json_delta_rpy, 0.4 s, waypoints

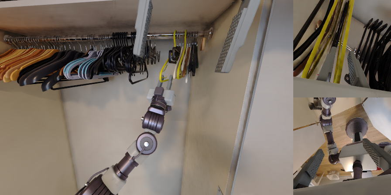R 319 -18 1547, 0 20 -98, -10 -97 -20, 104. L 699 -26 1499, 64 -24 73, 36 93 0, 30. Camera 148 10 1527, 97 11 -23, 11 -99 0

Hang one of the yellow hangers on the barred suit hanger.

{"right": {"position": {"x": 0.1, "y": 0.0, "z": -0.1}, "rotation": {"roll": -0.1, "pitch": 0.0, "yaw": 0.0}}, "left": {"position": {"x": 0.3, "y": 0.3, "z": 0.1}, "grip": 0.00}}
